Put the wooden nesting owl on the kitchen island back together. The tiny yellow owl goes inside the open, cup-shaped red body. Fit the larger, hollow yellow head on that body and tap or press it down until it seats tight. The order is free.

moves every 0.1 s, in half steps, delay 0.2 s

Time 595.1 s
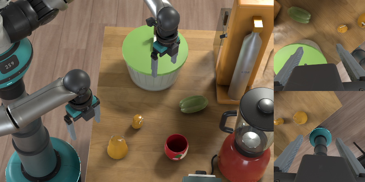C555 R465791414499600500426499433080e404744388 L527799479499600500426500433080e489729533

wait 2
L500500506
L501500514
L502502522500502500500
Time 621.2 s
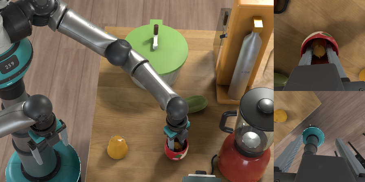C555 R443791394499600500426499433080e379743376 L539848429506600496418503443033e489778480

L500496500
L500484500
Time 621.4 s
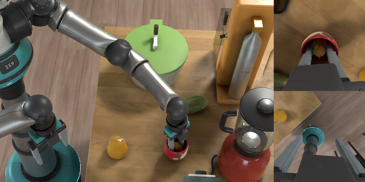C555 R443791394499600500426499433080e379743376 L539848428506600496418503443034e489778480

L500466500
L500446500
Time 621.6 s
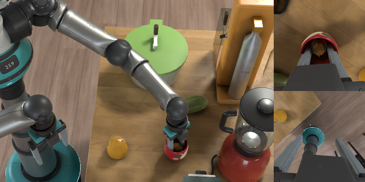C555 R443791394499600500426499433080e379743376 L539847428506600496418503443037e489778480

L500438502
L500444502
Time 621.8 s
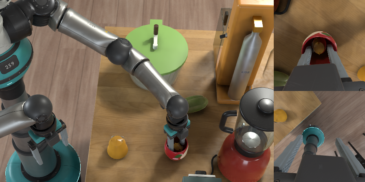C555 R443791394499600500426499433080e379743376 L539844428506600496418503443037e490777481

L500456500
L500476500
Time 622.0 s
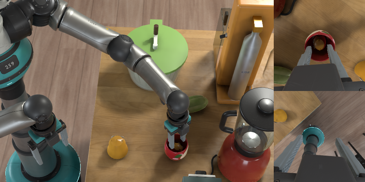C555 R443791394499600500426499433080e379743376 L539837428506600496418503443037e492775482

L500492500
hold
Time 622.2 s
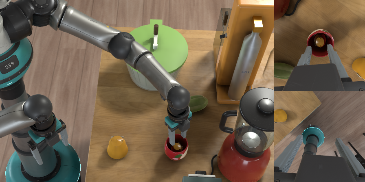C555 R443791394499600500426499433080e379743376 L539832428506600496418503443037e492774483

hold
L482500499500504500540e505502518
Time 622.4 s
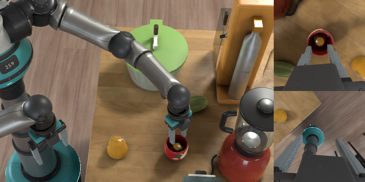C555 R443791394499600500426499433080e379743376 L539831428506600496418503443037e493773483

L460500501500506500540
L432502508500508502540
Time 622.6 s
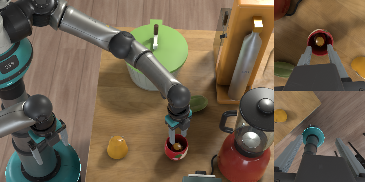C555 R443791394499600500426499433080e379743376 L538831428506600496418503443037e493773483

L412502507498508502500
L402502508498508502500
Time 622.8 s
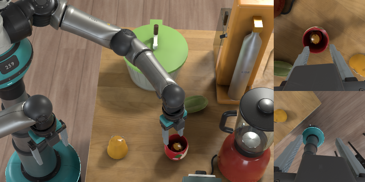C555 R443791394499600500426499433080e379743376 L533831429506600496416503445053e493774487

L398502508500508502500
L396502506500508502500
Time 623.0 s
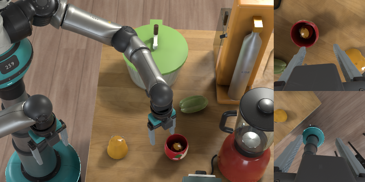C555 R443791394499600500426499433080e379743376 L523831429505600495414502448071e494777493

L396502506498506502500
L402502506498506502500
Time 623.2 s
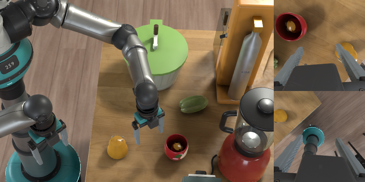C555 R443791394499600500426499433080e379743376 L512832430505600495413502451080e493780498

L414502505500508502500
L432502504500508502500
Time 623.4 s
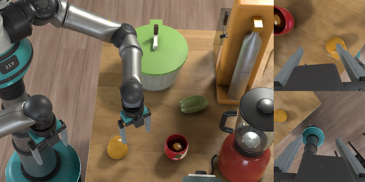C555 R443791394499600500426499433080e379743376 L500832431505600494412501453080e493782501

L450502502498508502500
L472502502
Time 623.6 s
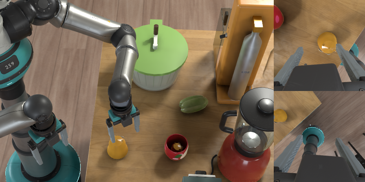C555 R443791394499600500426499433080e379743376 L492832432505600494410501456080e492784502

hold
hold
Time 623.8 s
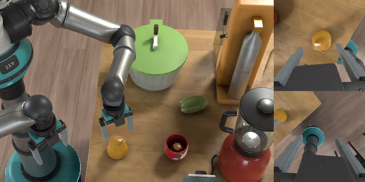C555 R443791394499600500426499433080e379743376 L487832432504600493409501458080e492785502

hold
hold
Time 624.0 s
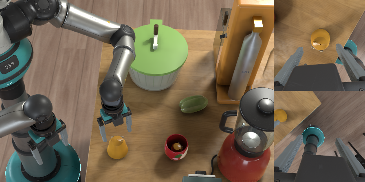C555 R443791394499600500426499433080e379743376 L487832432504600493409500458080e492785502

L500514498
L498532498
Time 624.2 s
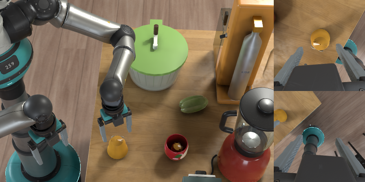C555 R443791394499600500426499433080e379743376 L487832432504600493409500458080e492785502

L498550498
L500560498
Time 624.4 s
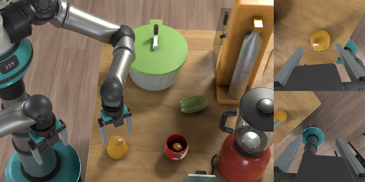C555 R443791394499600500426499433080e379743376 L487834432503600493409500458080e491786502

L500560500500500502500
L500552500e492512503
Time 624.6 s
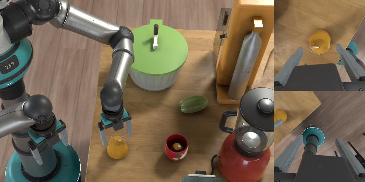C555 R443791394499600500426499433080e379743376 L487840432503600493409500458080e490787503

L500538498e496506500
L500526500
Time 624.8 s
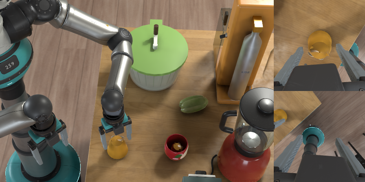C555 R443791394499600500426499433080e379743376 L487846432502600494409500458080e489790503

L500514500
hold
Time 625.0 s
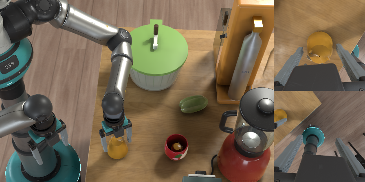C555 R443791394499600500426499433080e379743376 L486850432502600493409499458080e489791503

hold
hold
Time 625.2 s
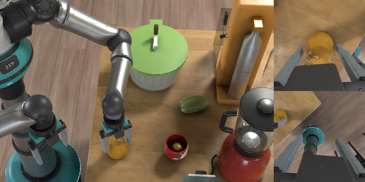C555 R443791394499600500426499433080e379743376 L487851432503600493409499458080e488791503

L500500500500500500497
hold
L500500500500500500497
L500500500500500500497
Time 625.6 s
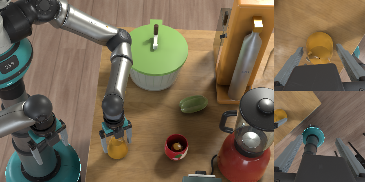C555 R443791394499600500426499433080e379743376 L486851432503600493409499458079e488791503

hold
L500500500500500500497
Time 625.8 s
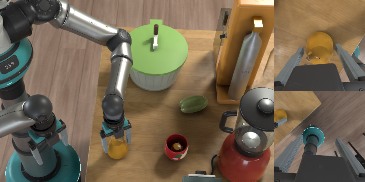C555 R443791394499600500426499433080e379743376 L487851432503600493409499458076e488791503

hold
L500500500500500500497
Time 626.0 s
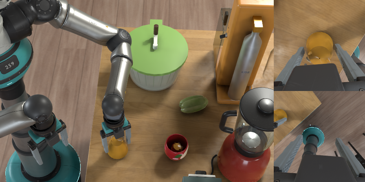C555 R443791394499600500426499433080e379743376 L486851432503600493409499458074e488791503

hold
L500500500500500500497
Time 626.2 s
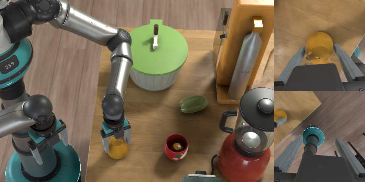C555 R443791394499600500426499433080e379743376 L486851432503600493409499458071e488791503

hold
L500500500500500500497
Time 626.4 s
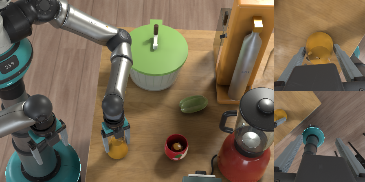C555 R443791394499600500426499433080e379743376 L486851432503600493409499458068e488791503

hold
L500500500500500500497
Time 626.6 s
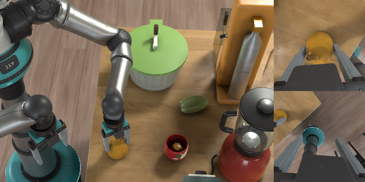C555 R443791394499600500426499433080e379743376 L486851432503600493409499458065e488791503

hold
L500500500500500500497
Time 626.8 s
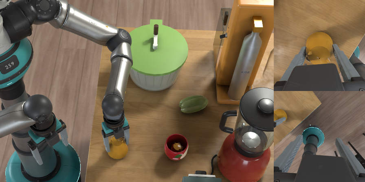C555 R443791394499600500426499433080e379743376 L486851432503600493409499458062e488791503

L500488500500500500497
L500470500500500500497
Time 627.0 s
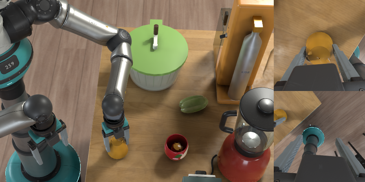C555 R443791394499600500426499433080e379743376 L486851432503600493409499458061e488791503

L502444500500500498497
L504420500
